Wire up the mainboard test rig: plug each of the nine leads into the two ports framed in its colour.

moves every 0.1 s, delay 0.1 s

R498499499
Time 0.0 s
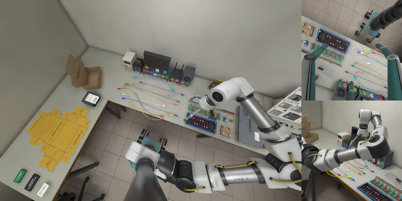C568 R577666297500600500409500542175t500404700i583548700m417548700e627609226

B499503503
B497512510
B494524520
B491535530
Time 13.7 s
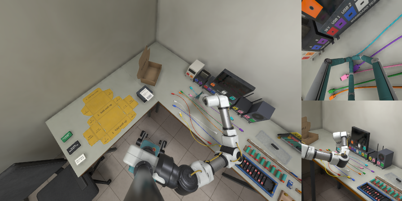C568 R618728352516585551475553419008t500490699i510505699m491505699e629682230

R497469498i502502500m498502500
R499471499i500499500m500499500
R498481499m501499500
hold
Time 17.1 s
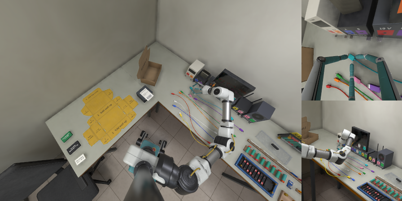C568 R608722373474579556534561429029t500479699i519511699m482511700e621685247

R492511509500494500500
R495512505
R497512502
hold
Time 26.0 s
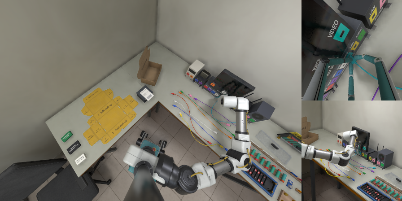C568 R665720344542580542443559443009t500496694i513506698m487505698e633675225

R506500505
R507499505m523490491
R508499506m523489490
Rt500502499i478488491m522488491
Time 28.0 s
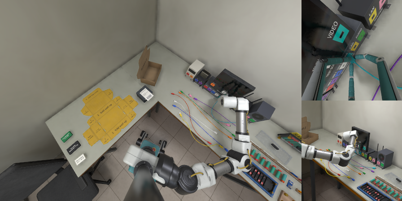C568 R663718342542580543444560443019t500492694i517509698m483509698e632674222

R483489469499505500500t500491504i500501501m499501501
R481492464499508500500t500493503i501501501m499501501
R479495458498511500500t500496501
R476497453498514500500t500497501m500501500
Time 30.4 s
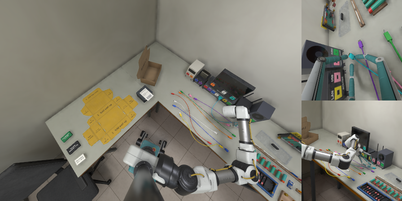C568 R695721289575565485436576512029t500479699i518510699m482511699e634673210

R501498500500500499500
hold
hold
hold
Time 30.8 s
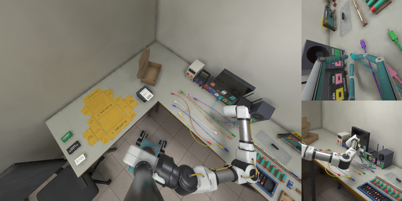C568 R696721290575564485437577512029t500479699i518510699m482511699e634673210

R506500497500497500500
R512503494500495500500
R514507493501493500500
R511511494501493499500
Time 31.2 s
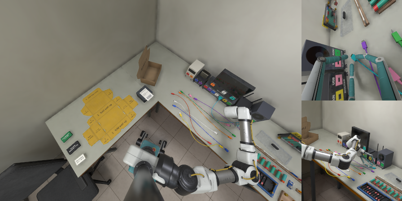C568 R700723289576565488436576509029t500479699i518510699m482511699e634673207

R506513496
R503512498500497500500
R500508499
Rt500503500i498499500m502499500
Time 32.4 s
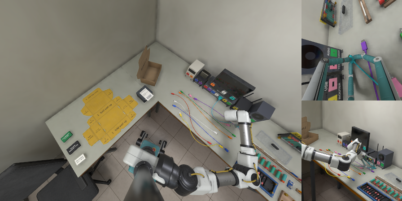C568 R702728288576564492436576507009t500495695i513503698m486503697e634673205

R499492499t500501500i484496494m516496494
R498490499
R498487500t500501500i485497495m516497495
R498485500m515497495
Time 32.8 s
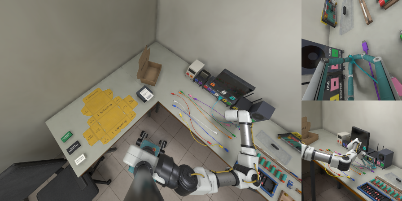C568 R702726288576564492436576507010t500494695i514503698m486503697e634673204

R499482500t500501500m515497496
R499481500t500501500i486498496m514498496
R499485499i487498496
Rt500499500i488499496m513499496
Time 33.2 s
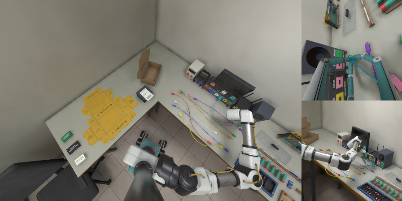C568 R702721288576564492436576507010t500494696i514503698m486504698e634671204

Ri489499497m511499497
Rt500498501i489500497
Rt500500501i489498497m511498497
Rt500501500i488497496m512497496
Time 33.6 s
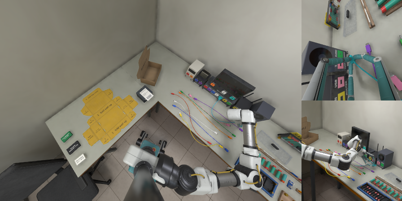C568 R702720288576564492436576507011t500493696i514504698m486504698e634671204

R498497500t500501500i489498497m511498497
R493495503500498500500t500499500i490499497m510499497
R486492506500496501500t500498500i491499497m509499497
R479488509500492502500i492500498m508499498
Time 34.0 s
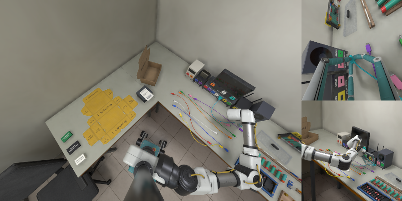C568 R700719289576565493436576506012t500492696i514504698m486504698e634671204

R474485511500489503500i491499498m509499498
R470482514499485504500t500502499i488497496m512497496
R468480517499481504500t500504499i486496495m514496495
R471482516499482504500
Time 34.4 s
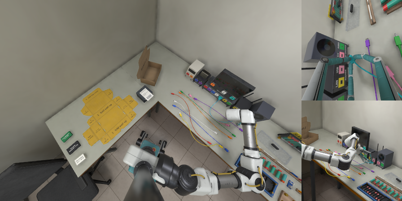C568 R691714294574567504433574495011t500493696i514503698m486504698e635668201

R481488510
R490493505500494501500t500501500i487498496m512497496
Rt500499500i488498496
Ri489499497m510498497
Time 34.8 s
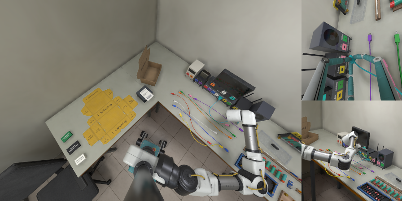C568 R687712297571569512432572487011t500493696i514503698m486504698e635667199

Rt500499500i490499497m510499497
R496497501500498500500i489498497m511498497
R489492507500492501500t500502500i487497496m513497496
R482487512500485502500
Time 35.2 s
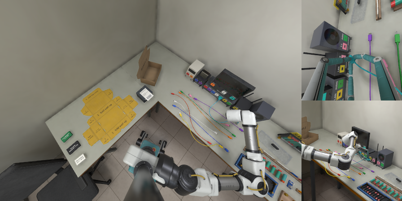C568 R686711298571569514432572485011t500493696i514503698m486504698e635667198

R477483516501481502500
R474482518501478501500t500499500i489498497m511498497
R472481521502477499500i490499497m510499497
R472481525502476498500t500498501i491500498m509499498
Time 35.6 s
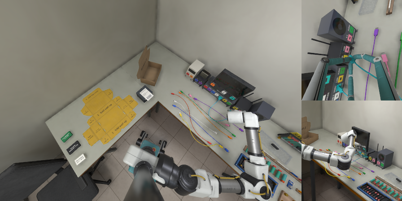C568 R678706305565570530437572471011t500493696i514503698m486504698e635664194

R474481528502477497500t500499500i490499497m509499497
R477483531502479497500m510499497
R482487532503483497500
R487491532502487497500t500501500i489498497m511498497
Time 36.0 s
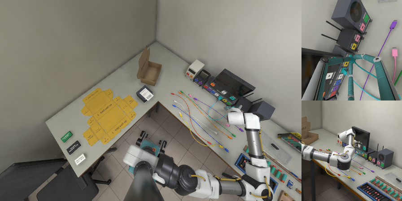C568 R670701316558567546448574458012t500492696i514503698m486504698e635664194

R494495529502492497500t500503499i486497495m513496495
R498497525501495498500t500503499m514496495
R499499516i487497496m513497496
Rt500501500
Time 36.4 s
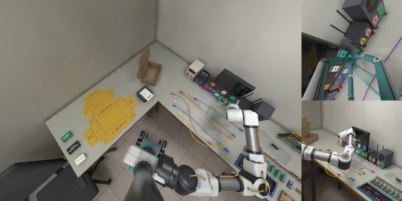C568 R669700325556565552452576455011t500493696i514503698m486503698e635666199

hold
Ri488498496m512498496
Rt500499500i489498497m511499497
R500499503i489499497
R502499507i490499497m510499497
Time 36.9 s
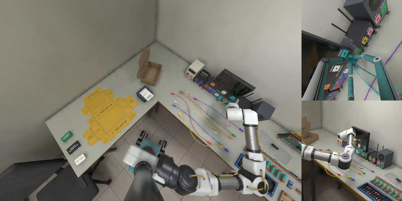C568 R669700326556565552453576455011t500492696i514503698m486504698e635667200

R504498510t500501500i488498497m512498497
R505498512t500502500i487497496m513497496
R505498511
R505499509i488498496m512498496
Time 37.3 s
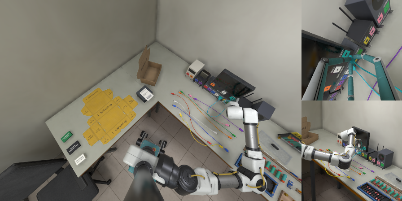C568 R670700329555565552453576455011t500493696i514503698m486504698e635668204

R504499507t500499500i490499497m510499497
R504499506t500498500i491500497m509499497
Rt500498501i492500498m508500498
Ri491499497
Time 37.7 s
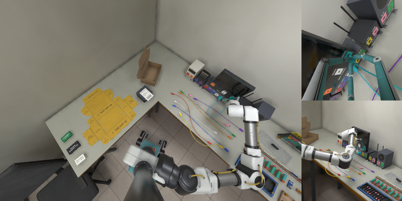C568 R672700332555565552453576455012t500492696i514504698m486504698e635669206

Rt500503499i487496496m512496496
Ri488496496m512496496
Rt500501499i489497496m511497496
Rt500499500i489498497m510497497
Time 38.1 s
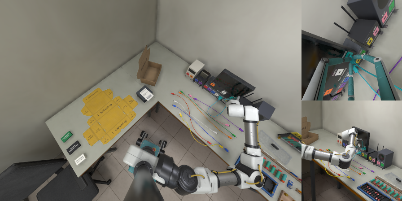C568 R673700332556565552453576455011t500494696i514504698m486505698e635669206

Ri489497497m511497497
R500498501t500506498i481493493m518493493
R502498502500499500500t500510496i476490490m524490490
R504497504t500509496m524490490
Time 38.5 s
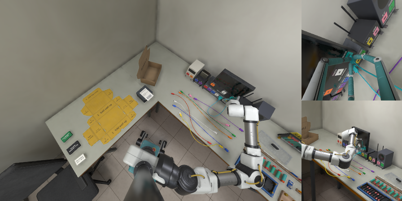C568 R673700332556565552453576455009t500495695i514504698m486504698e635669206

R505497505500499500500t500506498m523491491
R506497506500499500500t500504499i477491491
R508498507500498500500
R509498507i478491492m522491492
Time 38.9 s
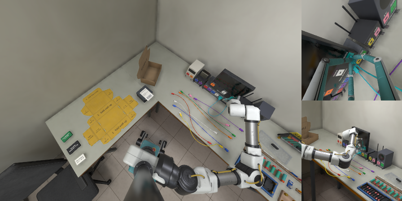C568 R674700333554566552453575454008t500497694i513504698m487505697e635669208

R510499508t500502499i479491492m521491492
R509499508t500503499m520491492
R507499506501499499500t500502499i480490492m520490492
hold
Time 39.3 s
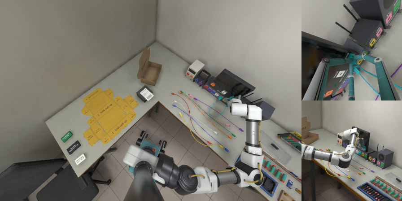C568 R676700334553566553453575453008t500500693i513507698m487507698e636669209

hold
Rt500501500i479488492m521488492
Rt500502499i478487491m522487491
Ri484491494m516491494
R503499503t500499500i495497499m505497499
R501499501i501500500m499500500
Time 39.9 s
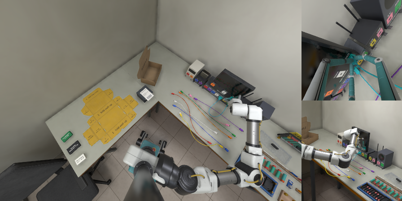C568 R676700335553566553454575453010t500501693i513509698m486509698e636669208

R499501499t500498501
R497501498t500497500i501499500m499499500
R495501496t500497500i502500500m499500500
R494499495t500497500i502502500m498502500
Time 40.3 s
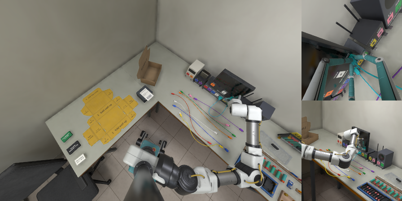C568 R675700334554565554454576454013t500497693i516509698m484508698e635669207

R492494493
R490488489i499500500
R487485483499502501500t500493503i499499501m500500501
R484486477499505503500t500486506i501500501
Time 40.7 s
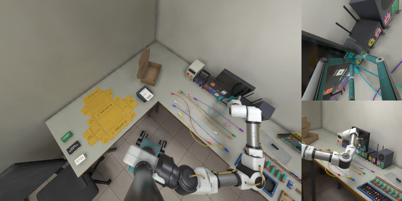C568 R672698331554565553454576454018t500493694i516510698m482510698e635668204

R482489470498508505500t500490505i500500501
R479491465498512507500t500500501i494496498m506497498
R477494460497516509500t500499500i500499500m500500501
R476495458496519510500t500497501i502501501m499500501
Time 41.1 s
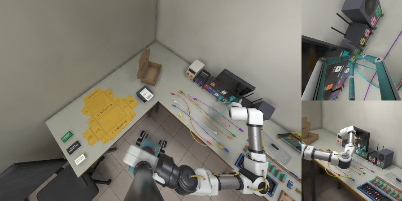C568 R666696320555570546443571458019t500485699i513507698m485509698e635665200

R477496458496522509500t500496501
R477497459496523509500i501501501
R478498461496524508500
R480499463496524507500
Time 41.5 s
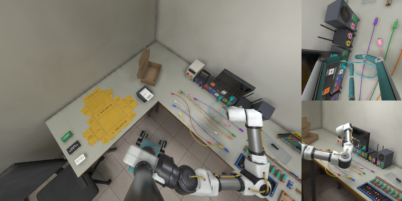C568 R659695305556577529428563472025t500481700i517510700m483509699e635664200

R485500463496525506500
R490502464496525504500
R499505466496525503500
R509509469496525502500e501495501
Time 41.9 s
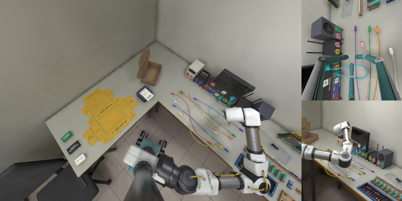C568 R656697292557581510419558492025t500481700i517509700m483509699e635664203

R519512474496525501500e501493503
R526513479496525499500e501491506
R531514485497525498500e501491510
R534516488497525496500e501489513
